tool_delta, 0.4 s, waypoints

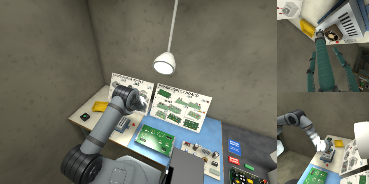R -192 755 630, -67 67 32, 61 74 -29, 88. Base. Camera 886, 0 65 76, 100 0 0

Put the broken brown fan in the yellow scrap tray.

R499522519501500500500 B500500500
